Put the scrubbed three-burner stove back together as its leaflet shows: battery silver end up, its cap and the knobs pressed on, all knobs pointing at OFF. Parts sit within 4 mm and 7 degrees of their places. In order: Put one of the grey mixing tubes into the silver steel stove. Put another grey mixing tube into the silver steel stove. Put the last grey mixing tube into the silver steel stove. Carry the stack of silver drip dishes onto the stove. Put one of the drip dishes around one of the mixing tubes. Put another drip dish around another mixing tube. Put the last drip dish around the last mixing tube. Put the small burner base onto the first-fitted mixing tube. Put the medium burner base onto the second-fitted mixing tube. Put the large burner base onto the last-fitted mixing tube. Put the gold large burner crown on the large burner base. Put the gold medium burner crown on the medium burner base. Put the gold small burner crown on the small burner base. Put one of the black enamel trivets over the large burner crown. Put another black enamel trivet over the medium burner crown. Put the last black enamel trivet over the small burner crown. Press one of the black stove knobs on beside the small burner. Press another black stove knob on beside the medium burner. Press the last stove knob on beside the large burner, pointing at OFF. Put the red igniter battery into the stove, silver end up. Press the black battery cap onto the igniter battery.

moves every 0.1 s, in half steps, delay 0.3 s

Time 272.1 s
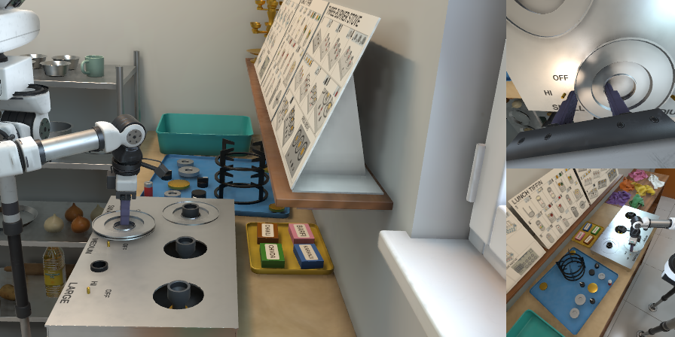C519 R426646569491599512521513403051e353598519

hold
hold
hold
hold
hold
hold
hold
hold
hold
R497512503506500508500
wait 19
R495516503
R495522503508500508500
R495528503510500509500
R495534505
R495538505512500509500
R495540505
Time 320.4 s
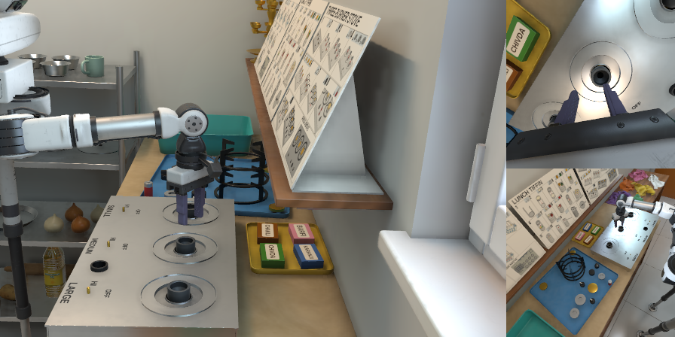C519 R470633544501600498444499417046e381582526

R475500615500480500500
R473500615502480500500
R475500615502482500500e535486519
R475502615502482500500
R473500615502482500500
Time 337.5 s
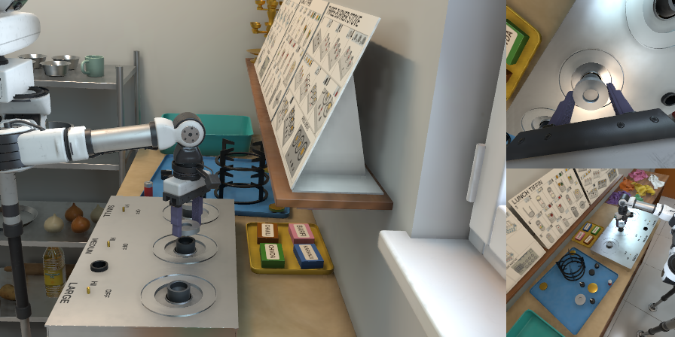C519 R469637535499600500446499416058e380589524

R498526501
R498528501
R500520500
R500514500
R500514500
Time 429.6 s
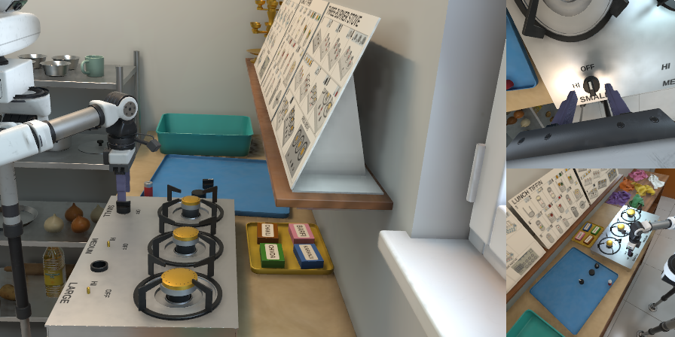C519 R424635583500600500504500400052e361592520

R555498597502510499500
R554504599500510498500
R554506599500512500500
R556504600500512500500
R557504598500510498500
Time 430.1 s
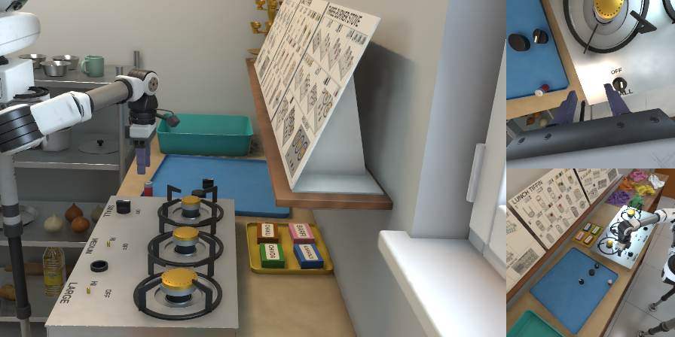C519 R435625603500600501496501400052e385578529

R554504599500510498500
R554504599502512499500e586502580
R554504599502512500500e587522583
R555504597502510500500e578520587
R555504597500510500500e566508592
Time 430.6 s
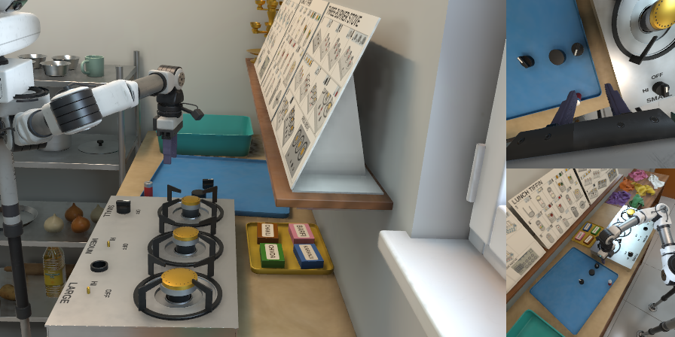C519 R449626628500600500487499401052e410571547

R555504597500512498500
R553516595500512498500
R551536588500510498500
R541564569500510498500
R530586548500508498500
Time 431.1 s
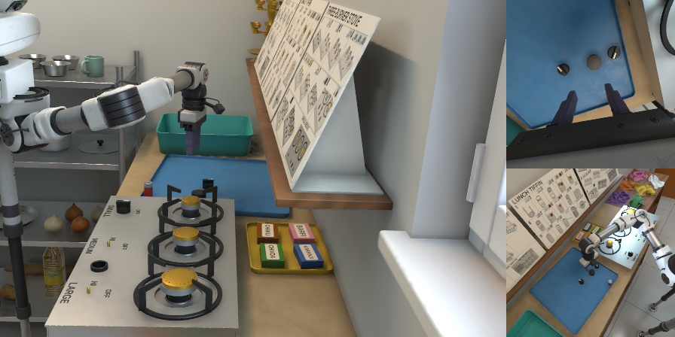C519 R463627653499600500477499403052e429574570

R518592527502506500500
R507580512
R503554503
R500526500500500498500
hold
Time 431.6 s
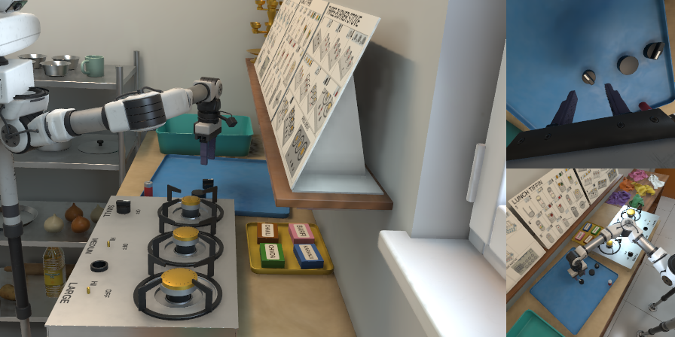C519 R472643669500600499469499405052e438582586

hold
hold
R502528499
R502556499
R500564498
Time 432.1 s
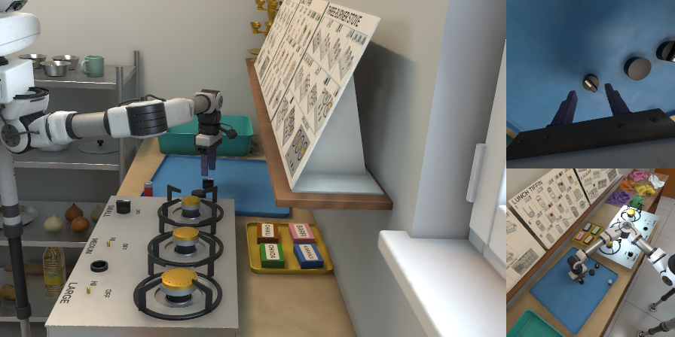C519 R472651670500600500469500405052e439585586

R500548500
R500526500
R500510500
hold
hold
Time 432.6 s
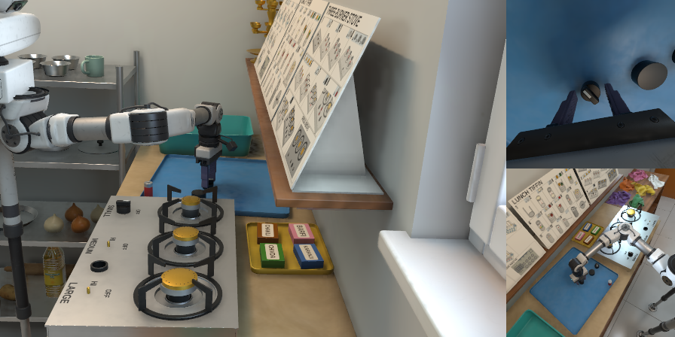C519 R472661669500600500469500405052e440591586

R500500500500500500460
R500500500500500500460
R500500500500500500460
R500500500500500500460
R500500500500500500490
R500500500500500500490
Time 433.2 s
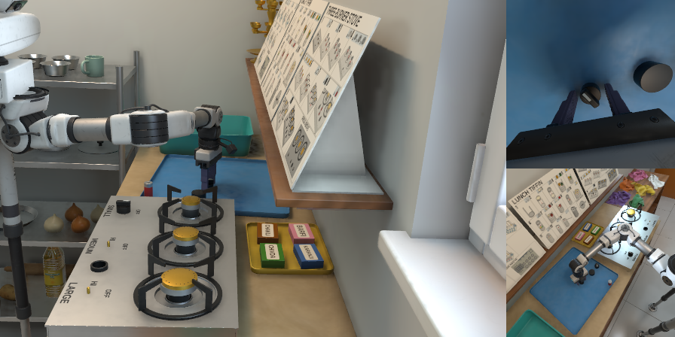C519 R472663669500600500469500405045e440591586

R500496498500500500490
R500472492
R498442481
R494416466
R489406452
R482408438500502500500
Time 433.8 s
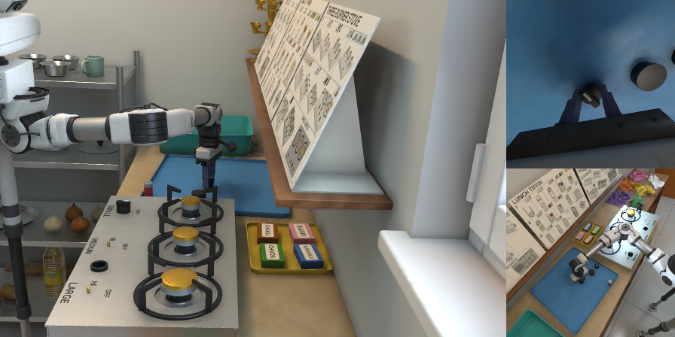C519 R472659668500600500469500405034e439590585

R474418430
R462436419
R453452411498502501500
R447472405498504501500
R443484404
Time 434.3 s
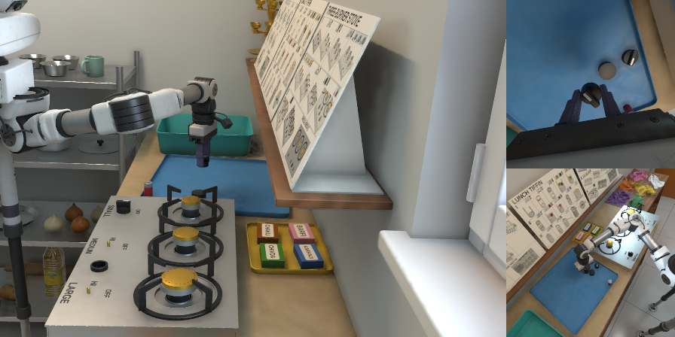C519 R468637654501600501468501405034e432579573

R439492403500502502500
R439494403500502502500
R441496402500504502500
R444496400
R448496399500504500500
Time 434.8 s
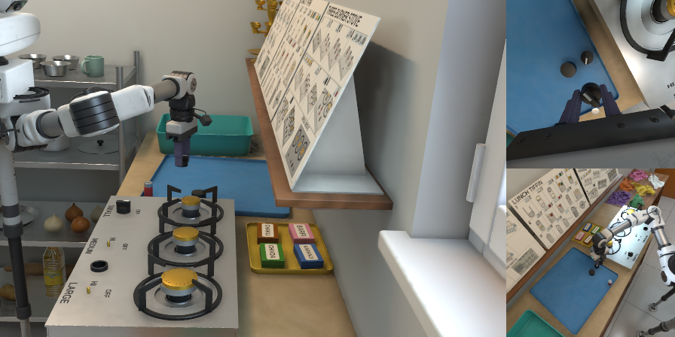C519 R454631630500600500466500406034e416575551

R450496398e394512436
R455498395
R460500394500502502500
R466502391500504502500
R471504390
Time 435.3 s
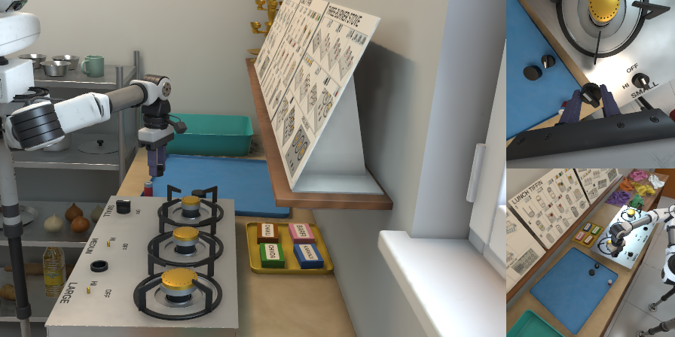C519 R440630605500600501464501407034e392578532

R475506389
R477506388500502500500
R479506388500504500500e404498496
R481506389e407482502
R483506389498502500500e425492505
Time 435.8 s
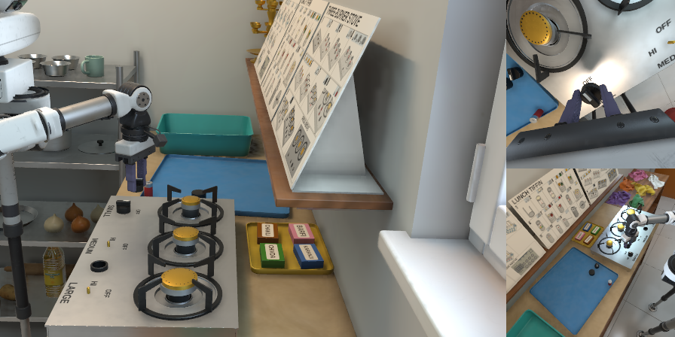C519 R432630577500600501462501407034e365586522

R486510388498502500500e442516503
R487516390e452520503
R488524396500502502500
R490532422
R494538447
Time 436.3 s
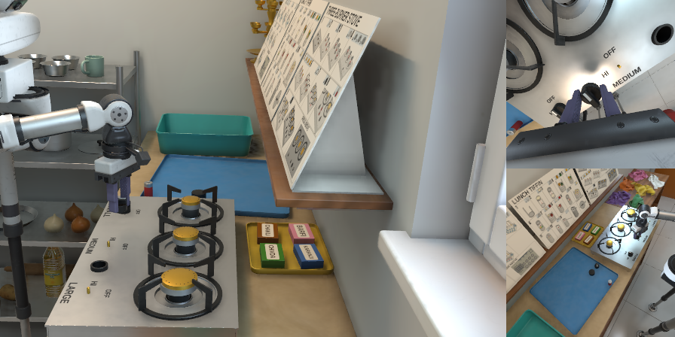C519 R428633548500600501460501408034e344587521

R498528475
hold
hold
hold
hold
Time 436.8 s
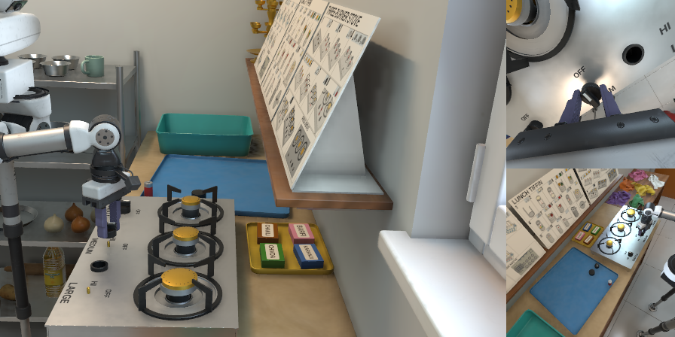C519 R426640533499600501459501409034e337593521

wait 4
R500512502500500498500
R498526500499498498500
R498528500
R500522500
R500516500
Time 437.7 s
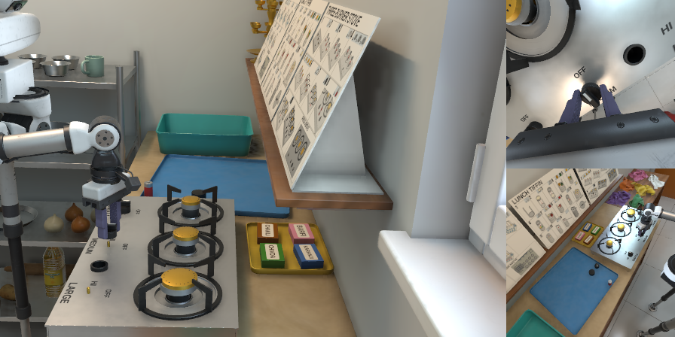C519 R426641534500600501459501409034e337593521

R500516500
hold
R500504500
hold
hold
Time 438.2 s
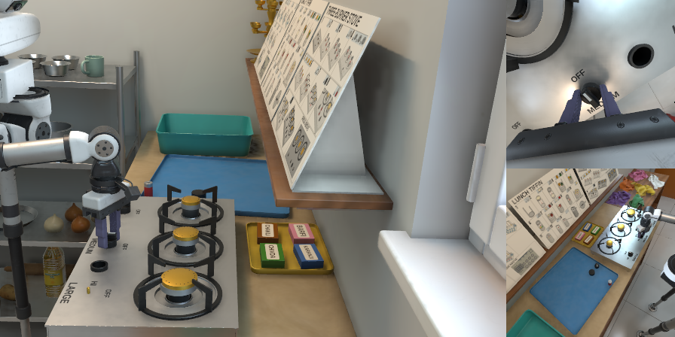C519 R425647534500600500460500408034e336596521

R500506500
R500512500
R500518500
R500524500
R500528500
R500530502
R500534502
hold
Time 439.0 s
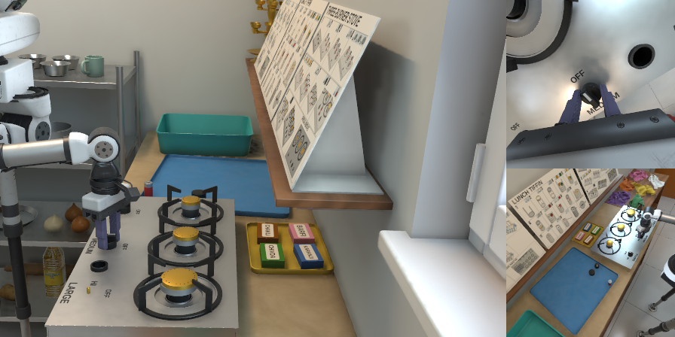C519 R425647533501600500460500408034e336597521

R500534502
hold
R500524502
R500516502
R500512502
R500508502
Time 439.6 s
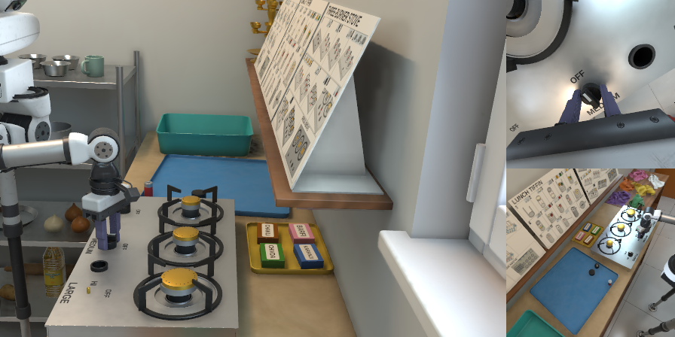C519 R425647533501600500460500408034e336597521

hold
hold
R500502502
R500496502
hold
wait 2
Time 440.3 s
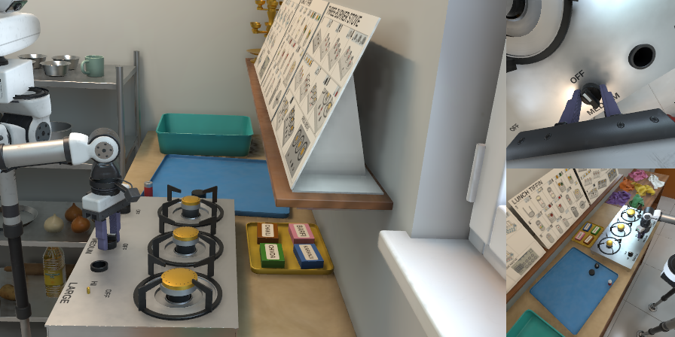C519 R425647533501600500460500408034e336597521

R500496502502500500513
hold
hold
R500496500
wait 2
R500484502
R501456502
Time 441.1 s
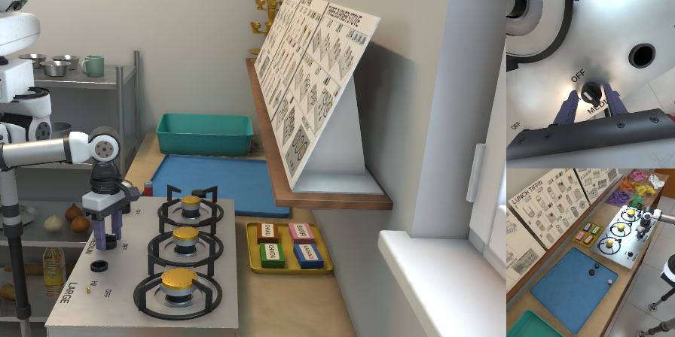C519 R425647534500600501460501408047e336596521

R506432516500502500500
R517420541500504500500
R527434568500504500500
R539460587500506500500
R544484599500508500500
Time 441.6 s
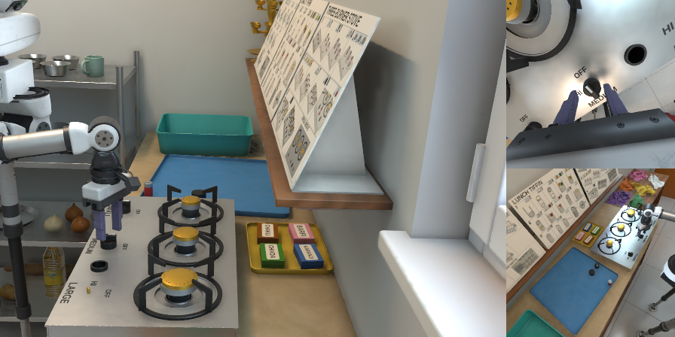C519 R426639535500600501460501408047e337592521

R545496603500510500500
R545500605500510500500
R545502605500510500500
R545502605500510500500
R543500605500510500500
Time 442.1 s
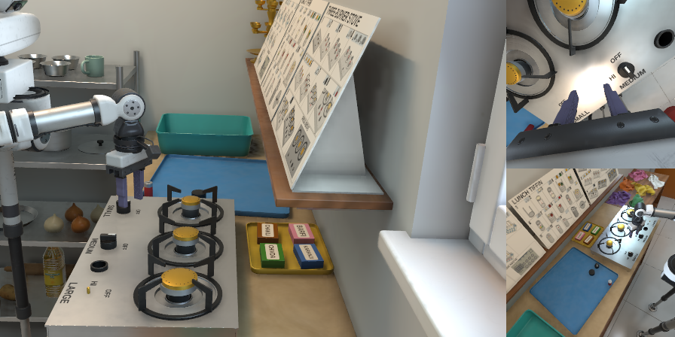C519 R435629556500600500454500411047e353583521

R545500605502508499500
R545500603502508499500
R545500603500510498500
R545500603500510500500
R545500605500508500500
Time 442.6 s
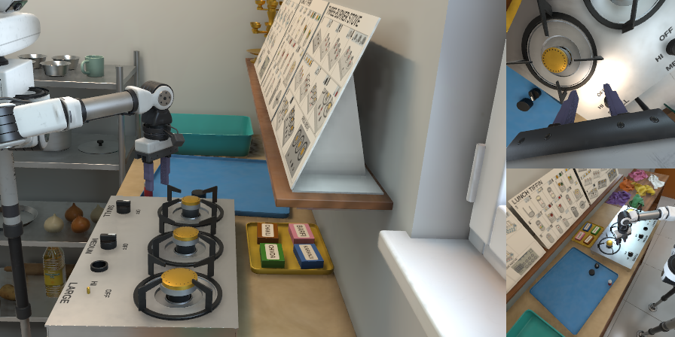C519 R447629583500600500447500415047e377577526

R545500603502508500500
R544508601500510498500e593514559
R542524599500510498500e591530559
R535550585500508498500
R526576562502506500500
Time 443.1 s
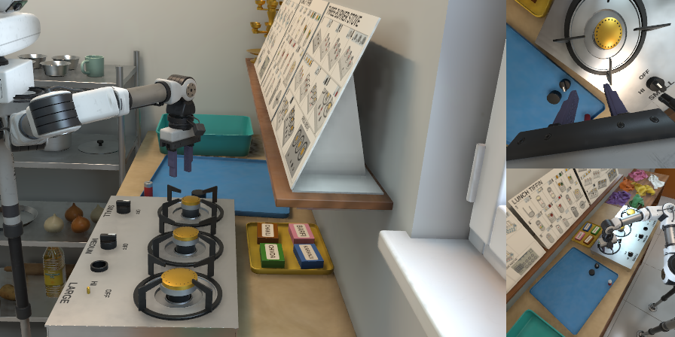C519 R458629609500600500440499420047e401572539

R516586535502506500500
R508578516
R503552505
R500524502
hold
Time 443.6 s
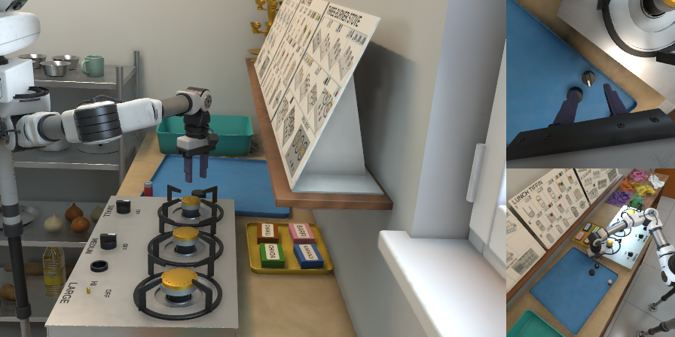C519 R466643628500600500434499425047e419581551

R500500500
hold
hold
R500522498498500500477
R500544498
R500550500500500500500
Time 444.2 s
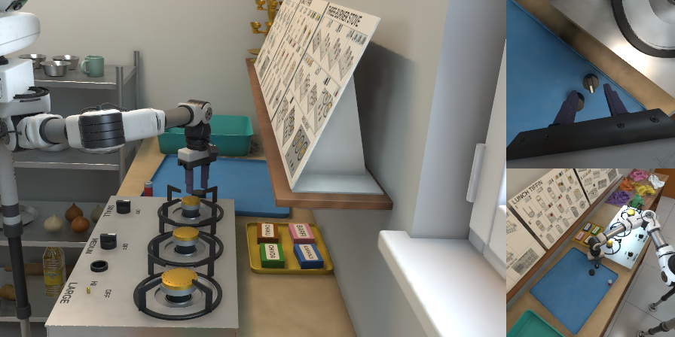C519 R466650629500600500434500425047e420584551

R500538500
R500520500
hold
hold
hold
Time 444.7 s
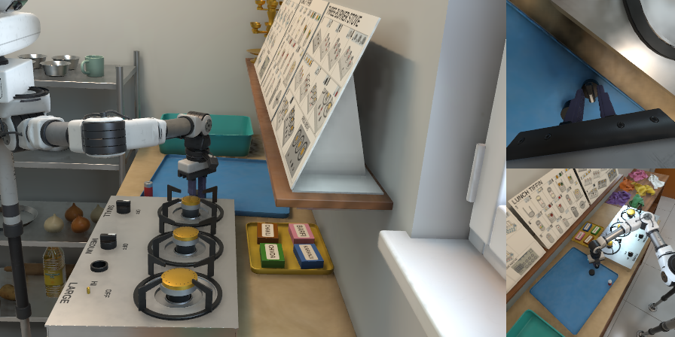C519 R466659628500600500434500425024e421588551

hold
hold
R500500500500500500476
hold
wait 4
R500484500
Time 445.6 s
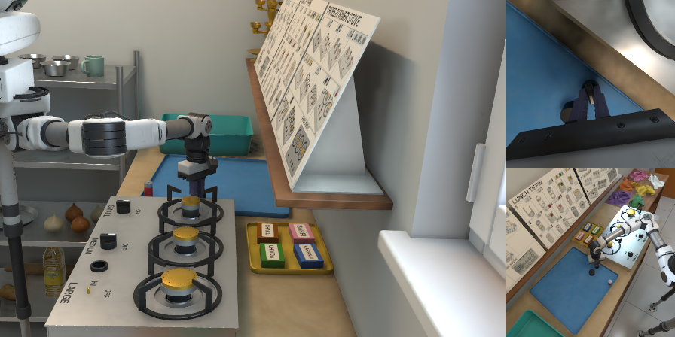C519 R466659628500600500434500425011e421588551

R499454498500502500500
R499422496500506500500
R496400491500514500500
R495394485500524500500
R491398475500532500500
R490410465500536500500
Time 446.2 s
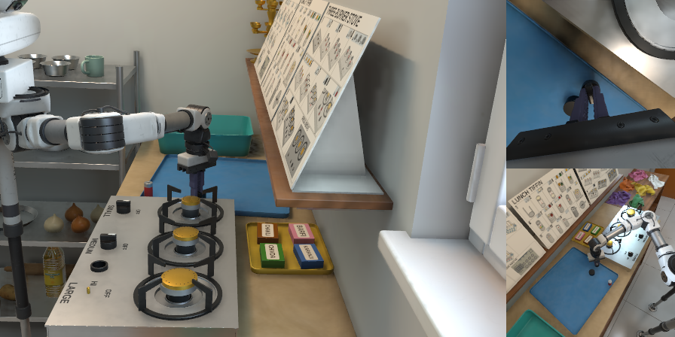C519 R466651628500600500433500426011e420584551

R487424452500538500500
R484446439500540500500e453482466
R481468425500540500500e453512456
R478486419500538502500e448520451
R477496416500538502500
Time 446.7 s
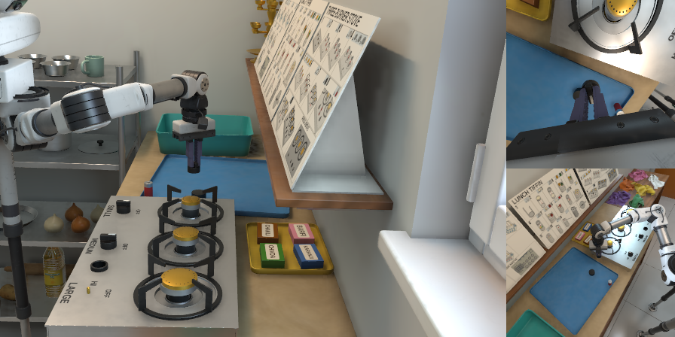C519 R464627621501600500415501447011e411571548

R477500416498538500500
R477502416498540500500
R477504416500540500500
R477504414500540500500
R477504414500538500500
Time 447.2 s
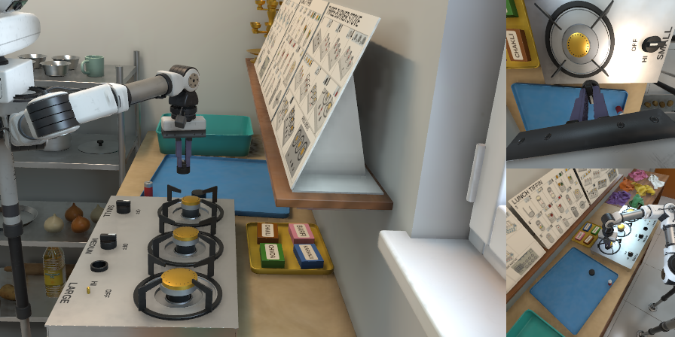C519 R459622601501600499402500479011e396573536

R477502416500538500500
R477502416500538500500
R477502416500540500500
R477502414500540502500
R479502417500540502500
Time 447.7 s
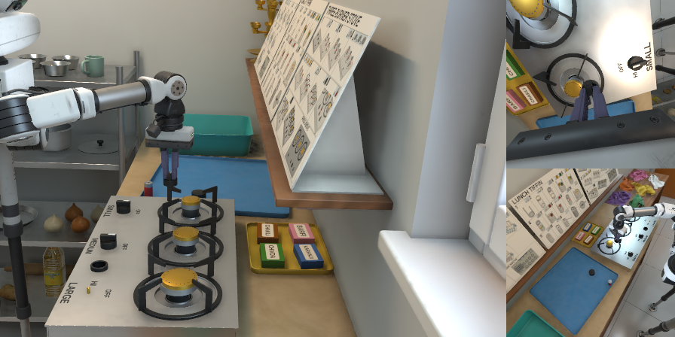C519 R453623579501600499401501513011e379574528

R479502417498538500500
R477502416498538500500
R477502414500538500500
R477502414500540500500
R477502416500540500500
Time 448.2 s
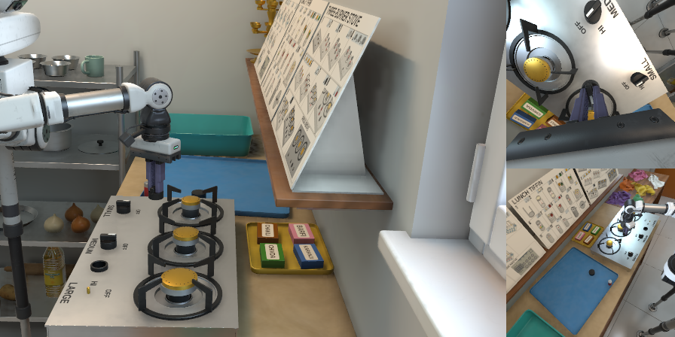C519 R447624558500600499411500547011e364574525

R477502416498538500500
R479502417498538500500
R479502417500540500500
R477502416500540500500
R477502414500538500500
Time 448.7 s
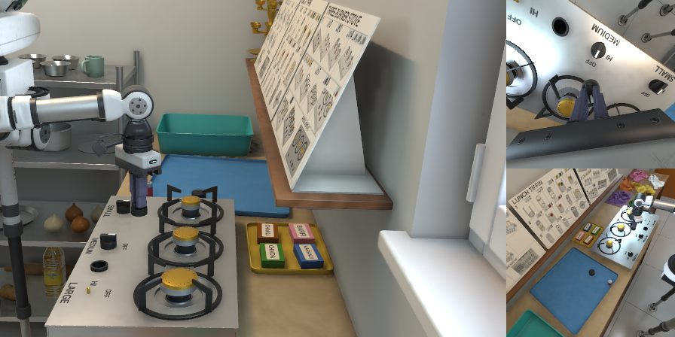C519 R441624536500600499432500574011e352575524

R477502414500538500500
R477502416500540500500
R477502414498538500500
R475504408498538500500
R474518403500534500500
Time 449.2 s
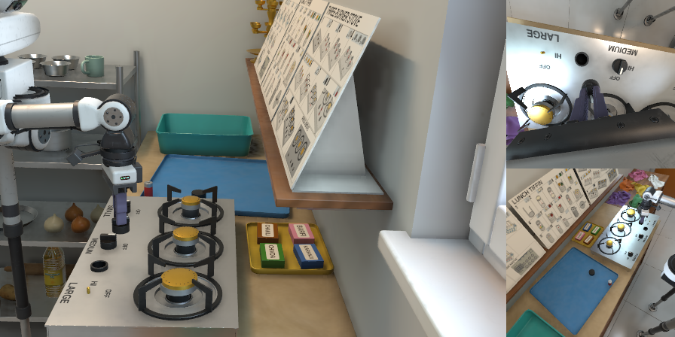C519 R435625514499600500462500592011e346575524

R474536403500528500500
R480550421500518500500
R489556452498510500500
R497546479
R499526494
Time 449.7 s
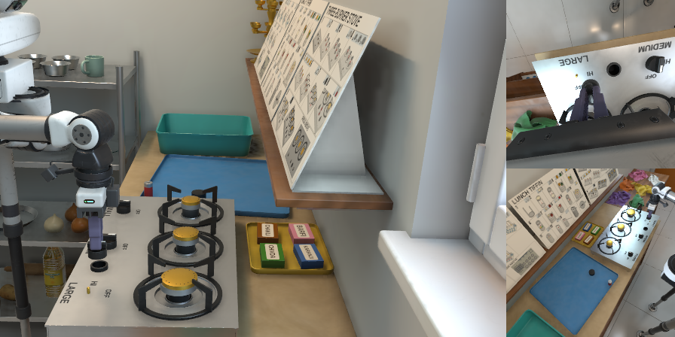C519 R429629491499600500492500600011e345578523

R500506500
hold
hold
R498512501502500500500
R494522501501500502500
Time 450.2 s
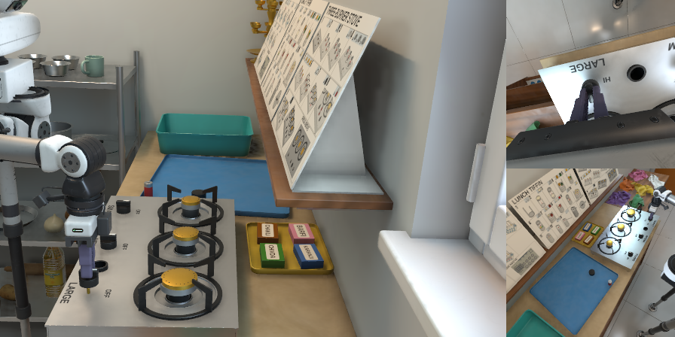C519 R427638484499600499496501600011e345583522

R494526501
R498520501
R498520501
R498518501
R498512501
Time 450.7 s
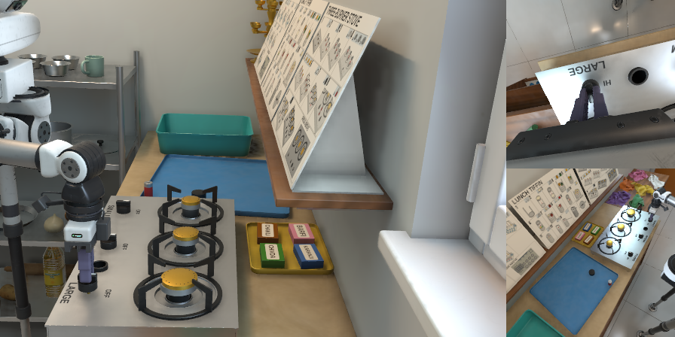C519 R426641485499600499496500600011e344584522

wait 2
R496506501
R494504501
R494502499
R495502497
R497502497
R500502498
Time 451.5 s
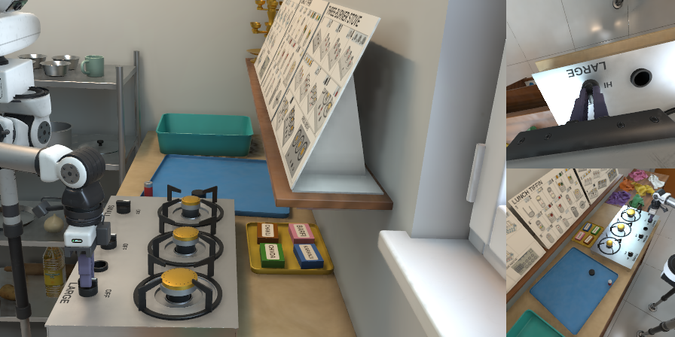C519 R426643485499600499496501600011e344585521

hold
R502502500
R501502502
R501502504
R499502504
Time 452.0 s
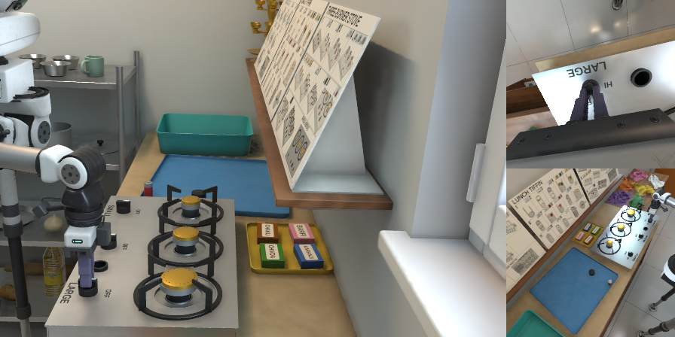C519 R426643485498600500496500600011e345585521

hold
R497502505
R495502503
R493502502
R494502501
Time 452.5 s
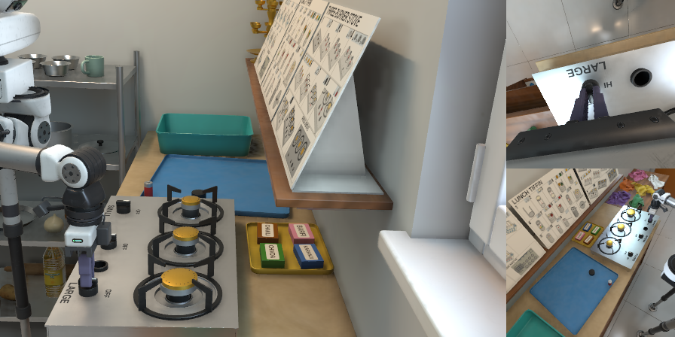C519 R426643485499600499496501600011e344585521

R496504501
R498504501
hold
R498506501
hold
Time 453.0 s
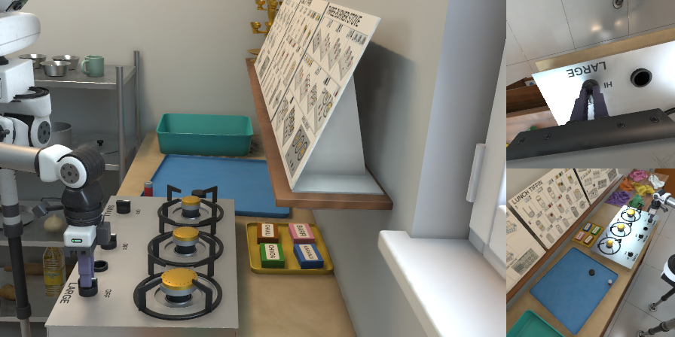C519 R426643485499600499496501600011e344585522

R498510500
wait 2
R498490501
R498476501
R498474501
hold
R500496500
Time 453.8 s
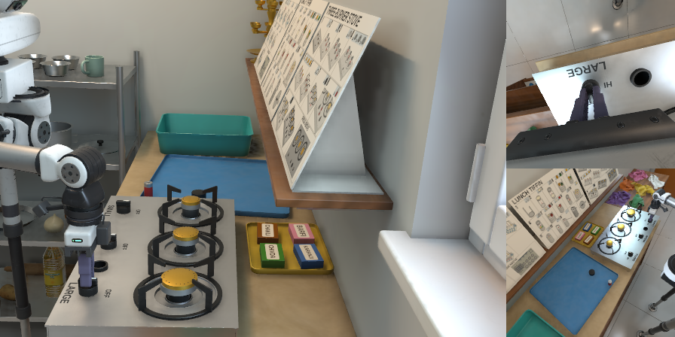C519 R426642485499600499496500600011e344585521

hold
hold
hold
R500508500
R500516498
R500518498
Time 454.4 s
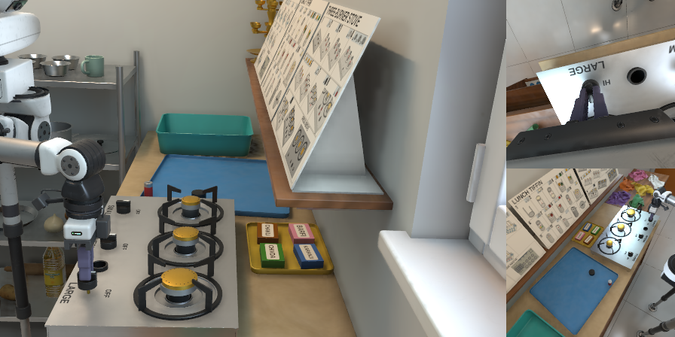C519 R426639485498600500496500600011e345583522

R500518500500500500500
R500514500
R500514500
hold
hold
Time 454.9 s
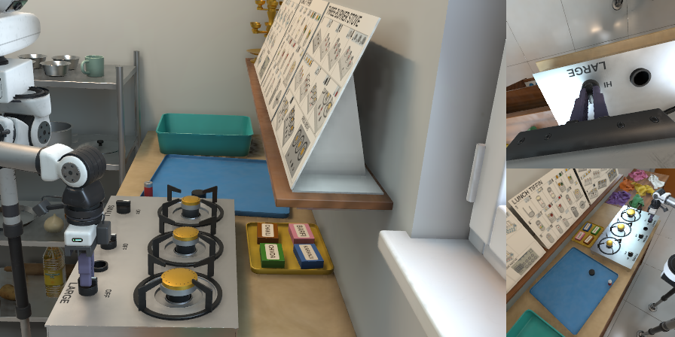C519 R426643485498600500496500600011e344585522

R500492500
R500476500
R500474500
hold
R500498500
